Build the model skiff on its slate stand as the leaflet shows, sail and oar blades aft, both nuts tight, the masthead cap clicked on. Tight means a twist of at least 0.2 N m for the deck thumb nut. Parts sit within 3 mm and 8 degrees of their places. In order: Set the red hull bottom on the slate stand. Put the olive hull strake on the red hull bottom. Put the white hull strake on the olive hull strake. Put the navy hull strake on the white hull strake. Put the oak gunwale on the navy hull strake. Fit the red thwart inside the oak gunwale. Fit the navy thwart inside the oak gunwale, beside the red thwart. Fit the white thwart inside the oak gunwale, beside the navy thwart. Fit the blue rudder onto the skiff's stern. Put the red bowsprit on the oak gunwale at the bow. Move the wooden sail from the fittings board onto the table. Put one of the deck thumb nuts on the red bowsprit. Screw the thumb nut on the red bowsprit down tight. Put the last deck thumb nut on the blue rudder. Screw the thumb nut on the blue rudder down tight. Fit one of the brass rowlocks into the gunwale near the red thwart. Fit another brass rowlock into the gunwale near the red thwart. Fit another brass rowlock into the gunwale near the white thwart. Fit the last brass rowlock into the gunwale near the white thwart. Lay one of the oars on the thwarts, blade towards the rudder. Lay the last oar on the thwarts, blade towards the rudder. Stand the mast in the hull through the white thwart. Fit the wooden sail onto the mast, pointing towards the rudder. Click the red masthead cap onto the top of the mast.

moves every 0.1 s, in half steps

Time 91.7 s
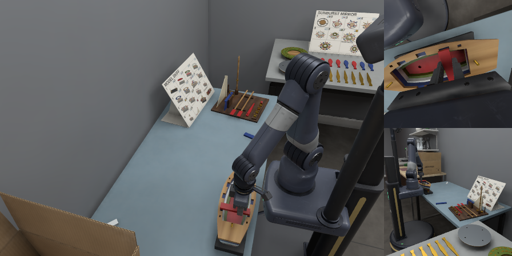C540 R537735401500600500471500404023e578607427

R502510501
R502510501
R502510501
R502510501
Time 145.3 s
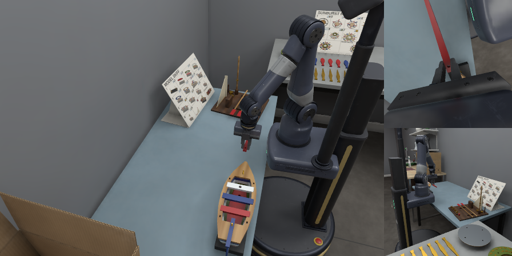C540 R552730477500600501594500467015e600605500

R476476381498496499500
R476480387498496499500
R477486398498496499500
R483500419497496500500
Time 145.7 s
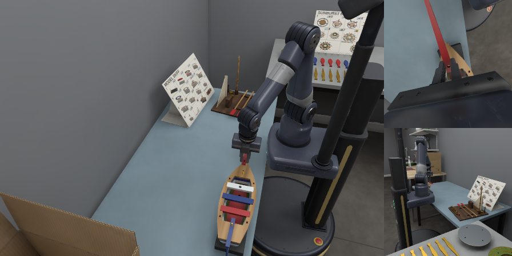C540 R547727454501600502596500470015e595608491

R489512448
R492514475
R497510492500500500500
hold
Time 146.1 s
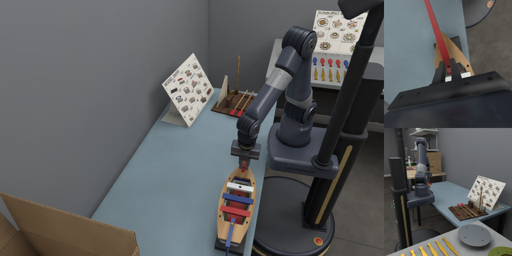C540 R546730449501600501596500471015e591610486

hold
hold
hold
hold
R502500504
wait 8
R502504501
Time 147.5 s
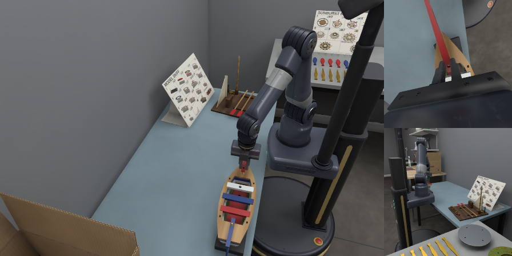C540 R546730449501600501596500471015e591610486

R502508501500498500500
R502510501
R500508503
R500510503
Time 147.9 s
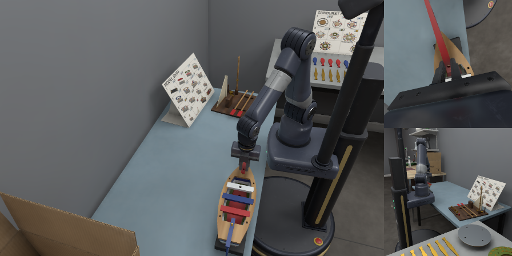C540 R546732449501600501596500472015e589610485

R502514501
R502510501
hold
hold
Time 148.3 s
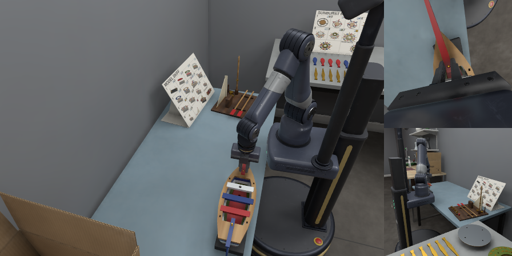C540 R546734449501600501596500472015e588611484

R500506503
R502512501
R502516501
R500514503
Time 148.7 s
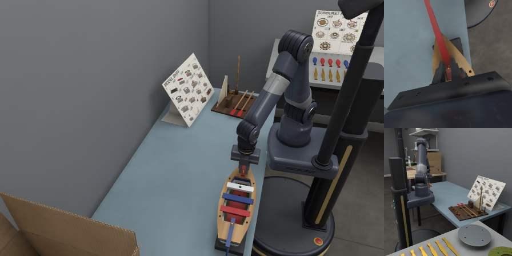C540 R546737449501600501596500472015e587612483

R500508503
hold
hold
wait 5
R502502501500500500520
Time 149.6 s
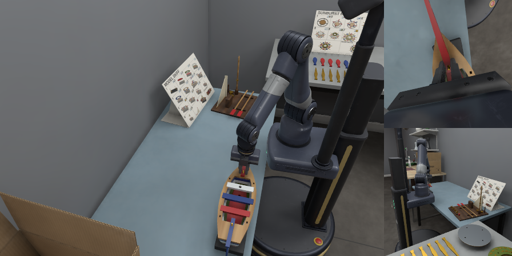C540 R546737449501600501596500472016e586612482

hold
hold
hold
hold
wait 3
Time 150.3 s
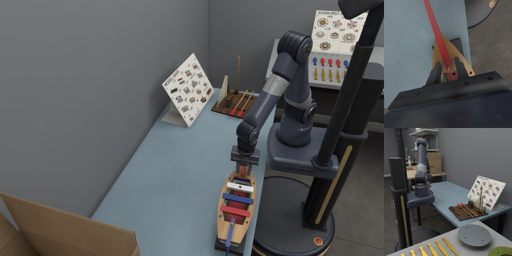C540 R546737449501600501596500472035e586612482

R500480506
R500462518
R500460552500502500500
R500468589
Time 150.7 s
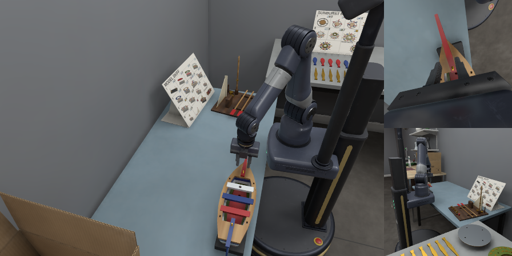C540 R546731457501600501596500471035e590609488

R500480613500504500500
R501488622
R501492628500504500500
R501494628
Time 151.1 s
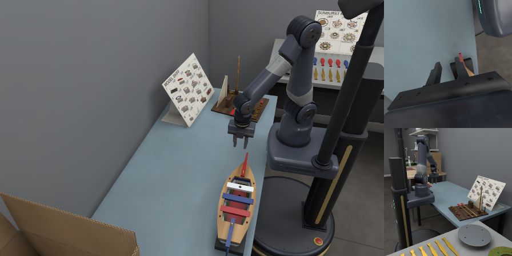C540 R546728483501600500595499468035e598606500

R500494626502502501500
R500492626503504500500
R500492626503504500500
R498494628503504500500
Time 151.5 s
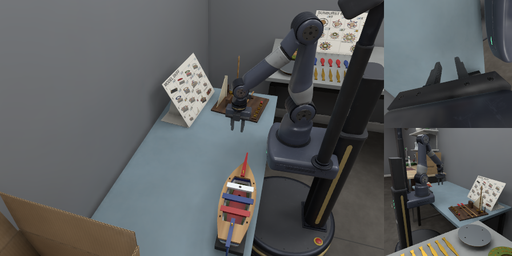C540 R546726510501600500594499466035e602605506

R500494626
R500494626502502501500
R500492629502504501500
R500492629503504500500
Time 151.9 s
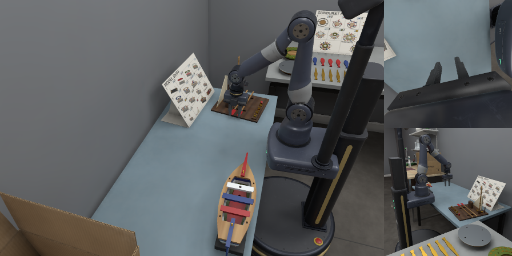C540 R546725537500600499593500463035e600605512

R498494628503504500500
R498494628
R500494626501502498500
R500494626501504498500
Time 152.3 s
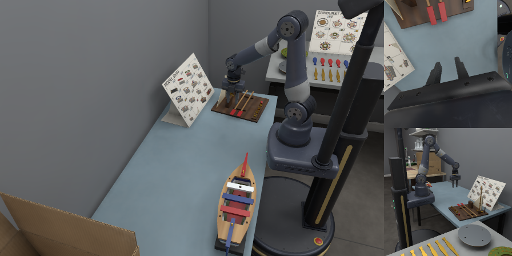C540 R546724564501600499592499461035e594608522

R498494628
R500494629503504500500
R500494629
R498494628500504500500
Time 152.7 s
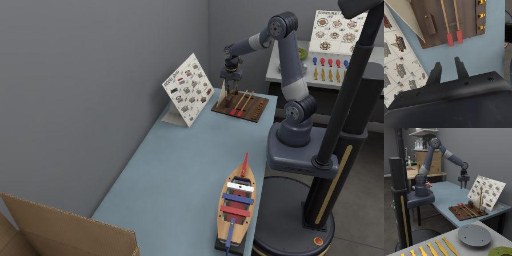C540 R545722592500600499591499459035e589613536

R498494628500504500500
R498494625
R500494626503504500500
R499494623
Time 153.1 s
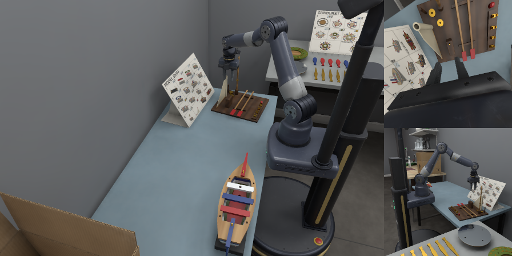C540 R545721619501600499590499456035e585623553

R499498621502504501500
R500502611
R500512582
R501520551501502498500
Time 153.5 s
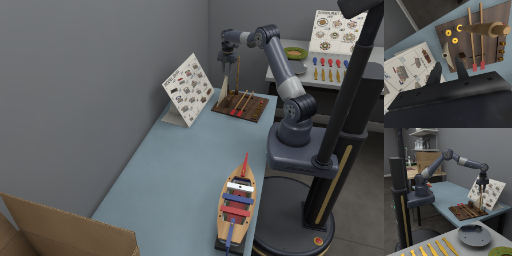C540 R545723640500600499589499455035e582636568

R500518524
R499510507
R500504500502500501500
hold
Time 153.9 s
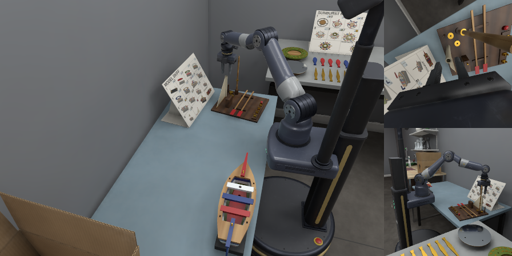C540 R545725642500600499589499454035e581640571

hold
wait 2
R501498496
R502498494
hold
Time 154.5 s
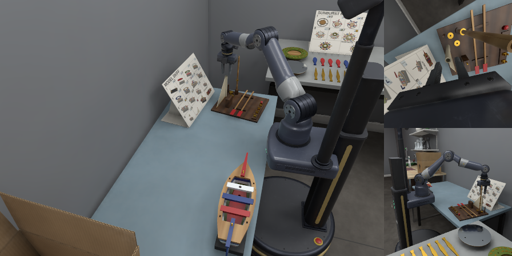C540 R545725642500600499589499454035e581640570

hold
hold
R500514497
R500530497
R498540499
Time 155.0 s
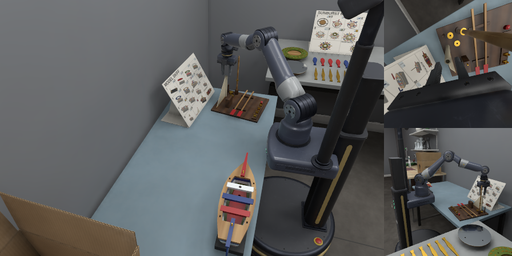C540 R545728642500600499589499454035e581640571

R500542500
R501540498
R501530498
R501516498
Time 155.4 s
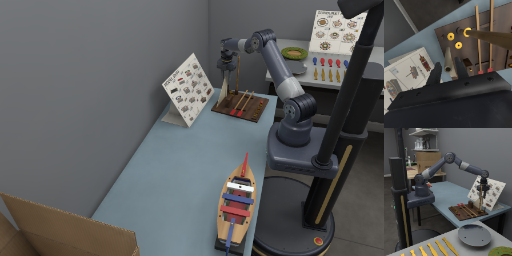C540 R545737642500600499589499454035e580644573

hold
hold
hold
R501498498500500500465
hold
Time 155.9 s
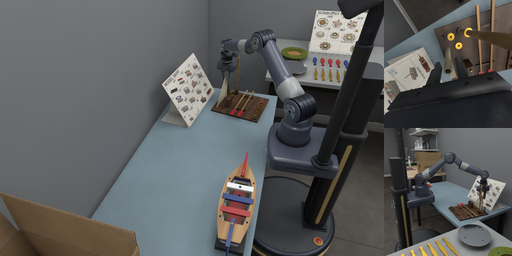C540 R545738642500600499589499454030e580644573

hold
hold
hold
hold
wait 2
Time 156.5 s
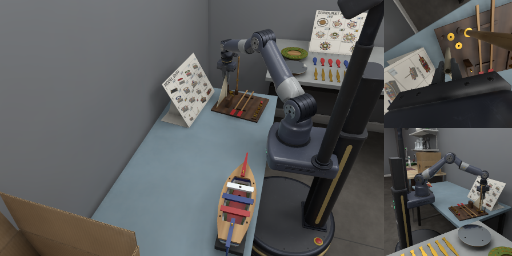C540 R545738642500600499589499454016e580644573

R501478498
R501456498
R501426498
R497410492
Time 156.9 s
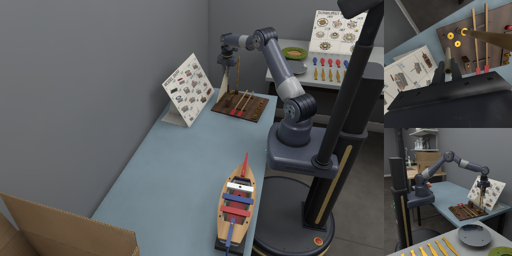C540 R545726642500600500589499454016e581641571

R479432460
R459466428
R449498406
R445518395
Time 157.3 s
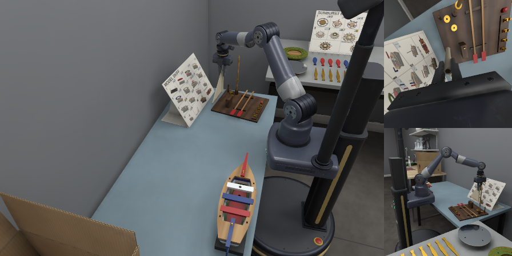C540 R536721626501600500589499454016e579632561

R452528390
R461528389
R474528386
R487530383
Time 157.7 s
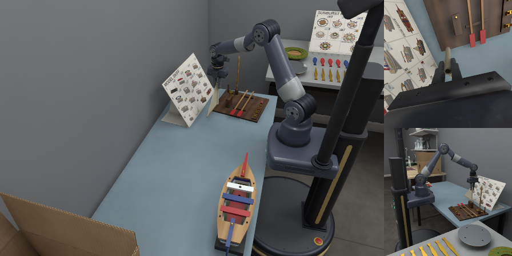C540 R528728601501600500589499454016e576625549

R503530384
R515528384
R527526386
R533526391
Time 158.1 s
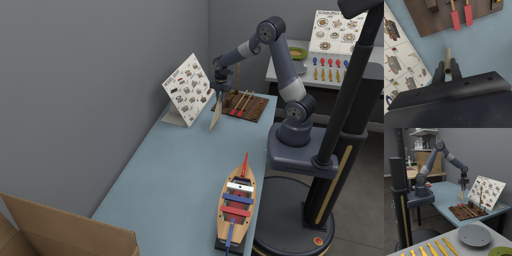C540 R532734576501600500589499454016e578618538

R530526407
R523522433
R514522459
R506520484
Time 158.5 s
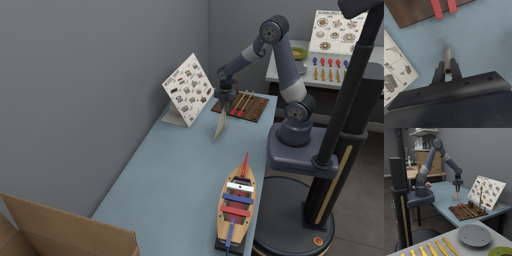C540 R536739563501600500589499454016e580615531

R503512497
hold
hold
R500500500
R500500500500498500518
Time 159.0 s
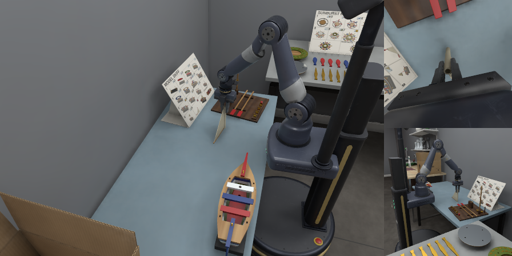C540 R536740563501600500589499454016e579615532

hold
hold
hold
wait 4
R502500501
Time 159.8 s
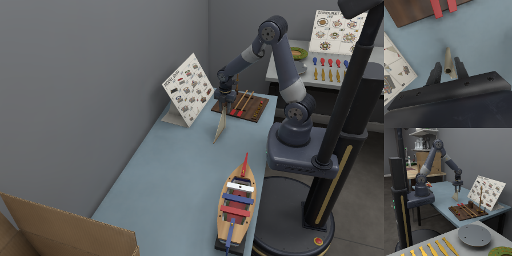C540 R536740563501600500589499455034e579615532

hold
hold
hold
R500478500
R502456504500504500500
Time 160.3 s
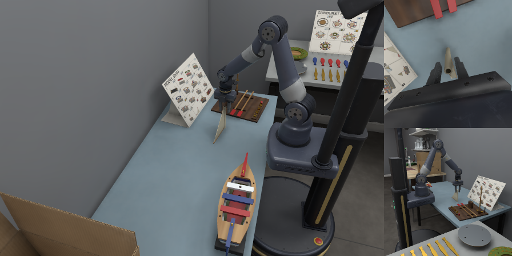C540 R536739563501600500589499455034e580615531

R505440515502520501500
R511438533503538500500
R515460553503558500500
R518486568506576500500
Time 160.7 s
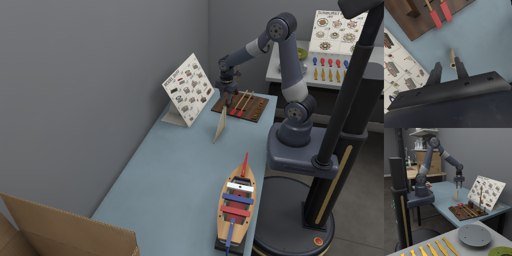C540 R538727570500600501574500433034e586612529

R520502572506582500500
R520504572504584501500
R520506572506582502500
R520508572507582504500
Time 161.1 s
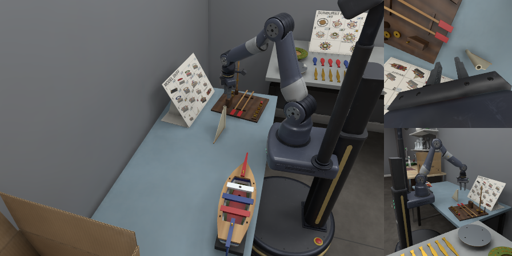C540 R542728586502600504520504402034e585614537

R520508572507584504500
R520506572507582504500
R520506572507584504500
R520508572506584505500
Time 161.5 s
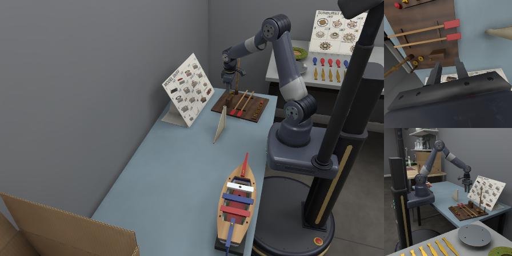C540 R546730602503600508458509410034e585618545

R519508569508582507500
R520508572509582508500
R519512569509582508500
R521518571508582509500
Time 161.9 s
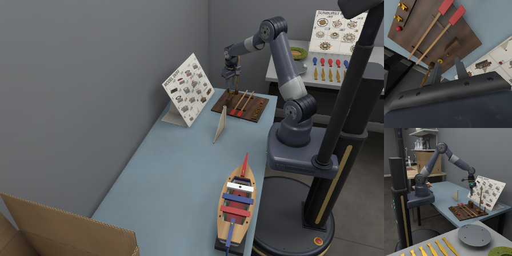C540 R550732618504599511413509452034e584623554

R520526572508582509500
R519538569509580511500
R516558561511572509500
R515574553508562509500
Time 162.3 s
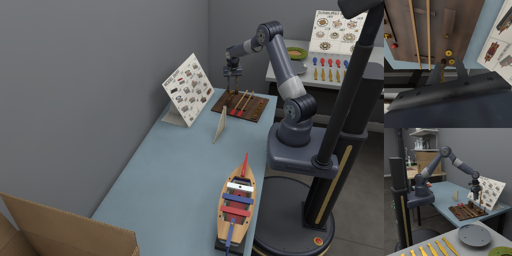C540 R554741633505599515400504509034e583632564

R510574535505542507500
R506564518503522503500
R502544504
R500524500
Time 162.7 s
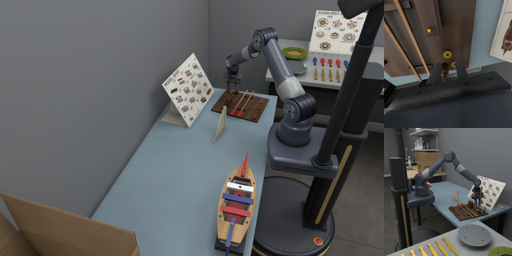C540 R555755638506599515405501530034e581641572

R500508497502500501500
hold
R501498498
hold
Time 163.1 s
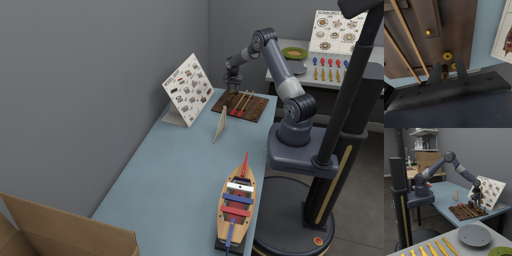C540 R555757638505599516405500530034e581642572

R501500498500500500509
R500508497
R500516497
R501522498
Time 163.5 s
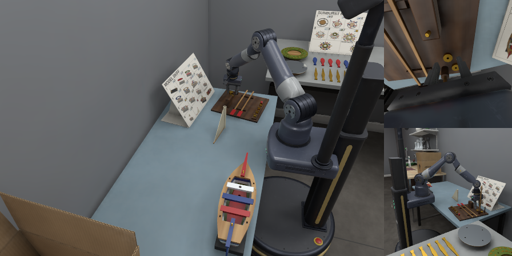C540 R555759638505599516405500530043e581643573

R500526500
R500530500
R500528497
R501516498
